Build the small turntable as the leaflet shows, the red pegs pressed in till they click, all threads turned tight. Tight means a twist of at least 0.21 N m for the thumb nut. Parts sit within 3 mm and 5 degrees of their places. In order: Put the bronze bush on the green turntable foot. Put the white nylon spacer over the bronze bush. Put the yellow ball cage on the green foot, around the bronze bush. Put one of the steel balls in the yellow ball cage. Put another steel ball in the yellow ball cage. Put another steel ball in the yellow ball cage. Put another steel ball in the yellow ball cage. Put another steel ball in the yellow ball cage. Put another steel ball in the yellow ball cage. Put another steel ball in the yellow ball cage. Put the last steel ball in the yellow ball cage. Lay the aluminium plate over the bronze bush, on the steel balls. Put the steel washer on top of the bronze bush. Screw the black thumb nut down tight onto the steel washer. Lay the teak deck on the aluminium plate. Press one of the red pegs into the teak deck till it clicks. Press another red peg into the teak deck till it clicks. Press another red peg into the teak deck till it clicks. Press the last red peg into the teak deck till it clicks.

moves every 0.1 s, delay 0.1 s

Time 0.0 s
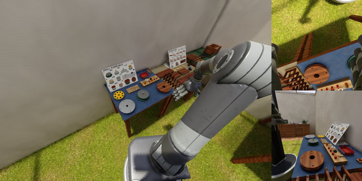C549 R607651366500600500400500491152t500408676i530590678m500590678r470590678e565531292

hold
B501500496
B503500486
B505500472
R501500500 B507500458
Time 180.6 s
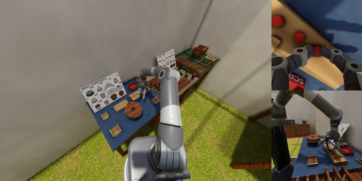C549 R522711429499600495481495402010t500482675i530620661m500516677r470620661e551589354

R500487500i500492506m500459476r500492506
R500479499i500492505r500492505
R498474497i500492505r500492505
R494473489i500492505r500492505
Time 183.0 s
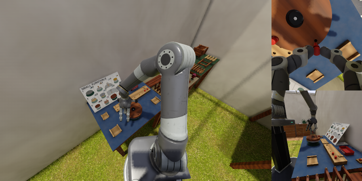C549 R481686352500600495489495401009t500483675i530599675m500516677r470599675e535541320

hold
hold
hold
hold
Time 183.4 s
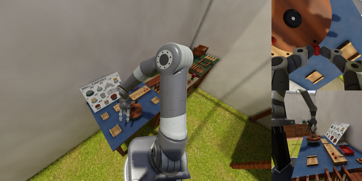C549 R480687352499600495489495401009t500483675i530599675m500516677r470599675e534542321

R501500501498500500500
R501501502497500500500
R501503502
R500505501499500500500
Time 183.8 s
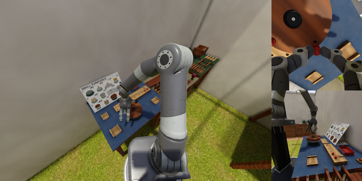C549 R480687352499600492489492401009t500483675i530599675m500516677r470599675e535543322

R500506500
R501505500
R500503500
hold
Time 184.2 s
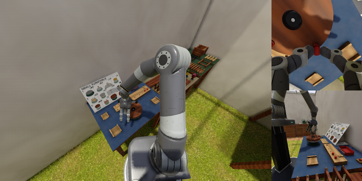C549 R481690352500600491489491401009t500483675i530599675m500516677r470599675e535545324

hold
hold
R501503500
R501506500
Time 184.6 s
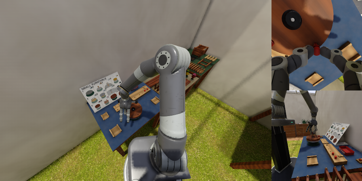C549 R481690352500600491489491401009t500483675i530599675m500516677r470599675e534545325

R500508500
R500510500
R500511500
R500510500
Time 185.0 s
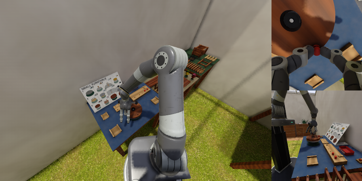C549 R481693352500600491489491401009t500483675i530599675m500516677r470599675e534547327

R501511499
R501511499
R500509500
hold
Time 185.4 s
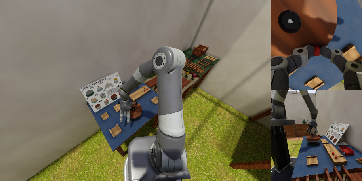C549 R480696352499600491489491401009t500483674i530599675m500516677r470599675e533548328

R501507500
hold
hold
R501503500
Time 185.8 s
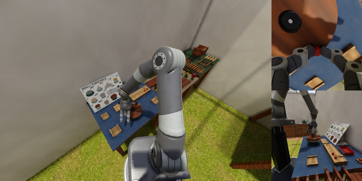C549 R480696353499600492489492401009t500484674i530599675m500516677r470599675e533548329

R501499500
R500497499
R500496499
hold
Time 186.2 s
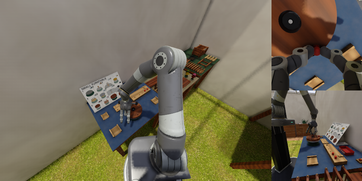C549 R481695352500600491489491401009t500483675i530599675m500516677r470599675e533548328

hold
hold
R500500500t500514494m500478490
R500501500t500499500m500499500
R500501500t500498500m500501500
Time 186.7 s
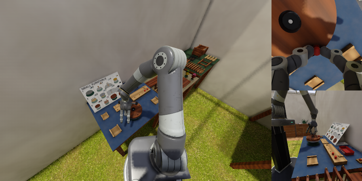C549 R481695352499600491489491401011t500482675i530599675m500516678r470599675e533548328

R500499500t500498500m500502500
R500491500t500497500m500503500
R501483502t500492500i500507496m500508500r500507496
R506482509t500489500i500515491m500511500r500515491
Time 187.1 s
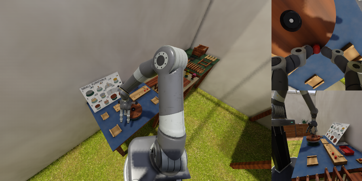C549 R481692352500600491489491401017t500479675i530599675m500519678r470599675e534547326

R512485519i500520487r500520487
R518490532500501500500i500517488m500505500r500517488
R524495540t500497501i500510492r500510492
R527499544500501500500i500506494r500506494
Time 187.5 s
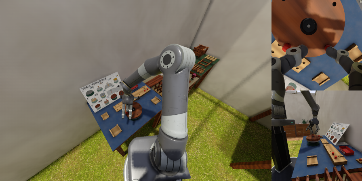C549 R487686363499600492488492401036t500469675i530619662m500529678r470619662e539545325

R527500545501502500500i500504496r500504496
R527502545i500505496r500505496
R527503545501501500500
R527505545501502500500
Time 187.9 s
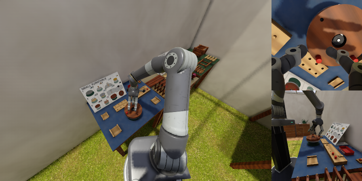C549 R499687383499600492487492401038t500468676i530622660m500529678r470622660e546551331

R526506545
R526507545502502500500
R526508545
R527509545
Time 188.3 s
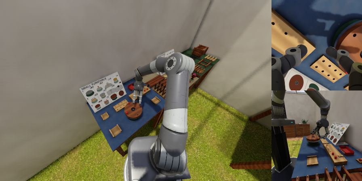C549 R510689403498600493484493402038t500468676i530625657m500529678r470625657e551560338

R527511544501502499500
R526513544
R525514543502501500500
R523517540502501500500
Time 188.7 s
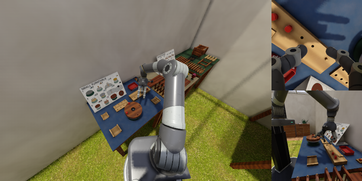C549 R522694422499600493482493402038t500468676i530625657m500529678r470625657e553573347

R520519534502502500500
R513519524
R507517514
R503510506
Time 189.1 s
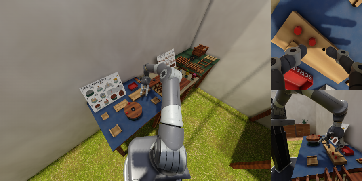C549 R530703435498600494480494402038t500468676i530625657m500529678r470625657e553588353

hold
R500500500
hold
R500501500t500505500m500496500
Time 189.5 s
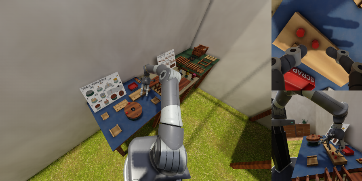C549 R531704436499600495480495402038t500468676i530625657m500529678r470625657e553591354

R499505500t500504499i500499501m500494499r500499501
R498510500t500513496i500496503m500481494r500496503
R498513500t500504499i500499500m500496499r500499500
R498514501t500511497i500497502m500486496r500497502
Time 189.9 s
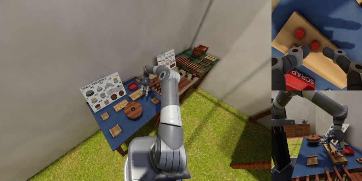C549 R530707436499600495480495402019t500475674i530622659m500518675r470622659e553592355

R499512501t500497502i500503497m500508503r500503497
R500509500i500503498r500503498
R500505499t500494502m500510503
Rm500504501
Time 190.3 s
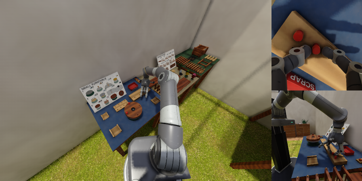C549 R530712437499600495480495402022t500477675i530625657m500522677r470625657e552596356

Rt500496501
Rt500496501
Rt500501501m500496500
Rt500503501
Rm500496500
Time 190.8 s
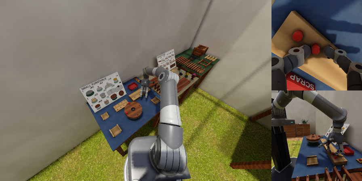C549 R530712437499600496480495402024t500476675i530625657m500523678r470625657e552595356

Rt500504500m500496500
R500502499t500505500m500496500
Rt500505500m500496500
Rt500505500m500495500
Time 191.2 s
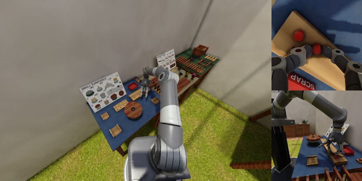C549 R530712437499600496480496402015t500480676i530625657m500518678r470625657e552595356

Rt500501500m500499500
Rt500510496i500498502m500485494r500498502
Rt500520490i500494505m500470484r500494505
R500501499t500528486i500492507m500459476r500492507
R500495499i500492506m500461477r500492506
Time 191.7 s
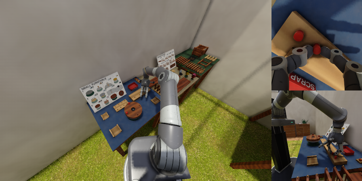C549 R530712437499600496480495402010t500482675i530621660m500515677r470621660e552595356

R500487499t500524488i500492506m500463479r500492506
R500478499t500519492i500492506m500471486r500492506
R499473496t500514495i500492505m500479491r500492505
R496473486t500511496i500492505m500482493r500492505
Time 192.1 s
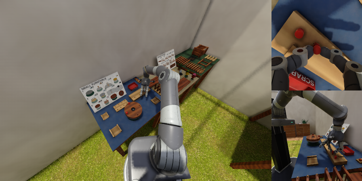C549 R530707436499600496480495402009t500483675i530613666m500515677r470613666e552592355

R494474475499499500500i500492505m500482492r500492505
R491476465i500492505r500492505
R489478459500499500500t500513495i500493504m500479491r500493504
R488481455500498500500t500516493i500496502m500475488r500496502
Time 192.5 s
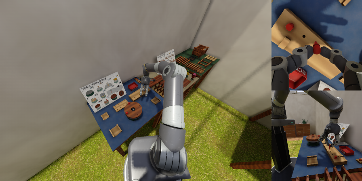C549 R527695426499600495481495402010t500482675i530603673m500516677r470603673e555577348

R488483453499498500500t500519492m500471486
R487486453t500522490i500499500m500468483r500499500
R488487453499499500500t500524488i500498500m500464479r500498500
R488488452499498500500t500526486i500498501m500460476r500498501
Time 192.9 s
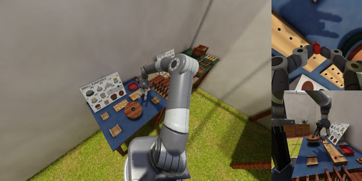C549 R522688406499600496483496401009t500483675i530599675m500515677r470599675e556560337

R487489452t500526487i500497501r500497501
R487491452498499500500i500497501r500497501
R487493452498498500500t500523489i500497501m500463479r500497501
R488494452t500524488m500462478
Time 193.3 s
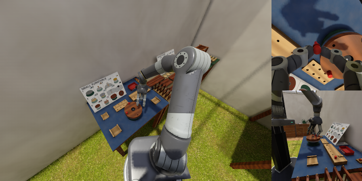C549 R516683385499600496485496401009t500483675i530595676m500515677r470595676e554547325

R487495451499499500500t500525487m500460476
R488498452499499500500t500523489m500464480
R488501454499498500500t500522489m500465480
R490505460t500523489m500464480
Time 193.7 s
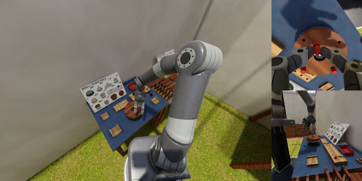C549 R511681363500600496487496401009t500483675i530594676m500515677r470594676e550538314

R491509468t500522489m500465480
R494512479t500519491i500499501m500468483r500499501
R497513490t500514494i500496502m500476489r500496502
R499509496t500510496i500497501m500481492r500497501
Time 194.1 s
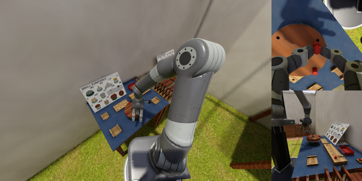C549 R507685349500600495489495401009t500483675i530594676m500515677r470594676e546536310

R500503499t500511496i500499500r500499500
Ri500502499r500502499
hold
hold
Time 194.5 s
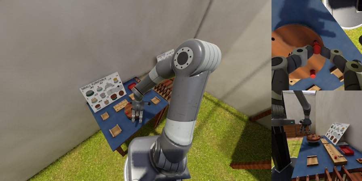C549 R506687348500600495489495401010t500482675i530592677m500515677r470592677e546536312

R499500501499499500500
R498501501498499499500
R498503501
R499505500
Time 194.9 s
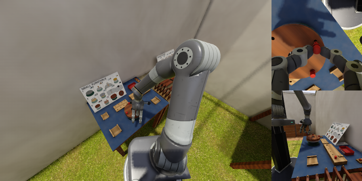C549 R506687348500600493490493401010t500482675i530593677m500515677r470593677e546537313

R500506500
R500505500
R500503500
hold
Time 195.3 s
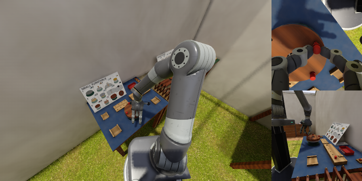C549 R506690348501600493490493401010t500482675i530593677m500515677r470593677e545539316

hold
hold
R500503500
R500506500
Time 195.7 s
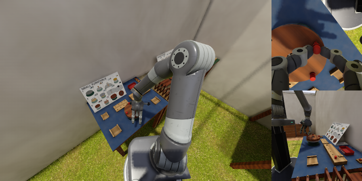C549 R506690348501600493489493401010t500482675i530593677m500515677r470593677e545539316

R500508500
R500509500
R500510500t500513495i500501499m500480491r500501499
R500511500t500516493m500476488
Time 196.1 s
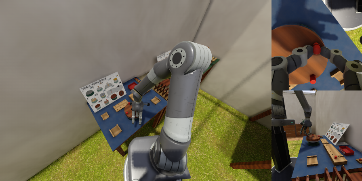C549 R506693348501600493489493401010t500482675i530593677m500515677r470593677e545540318

R500510500t500519492m500472486
R500510499t500521490i500501500m500468483r500501500
R500508500t500523489m500464480
R501507499t500525487m500460477
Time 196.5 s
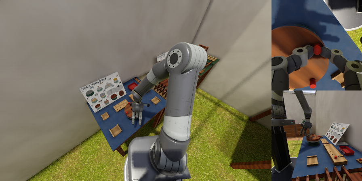C549 R506696349501600493489493401009t500483674i530594676m500516677r470594676e544542321

hold
Rt500525488
hold
hold
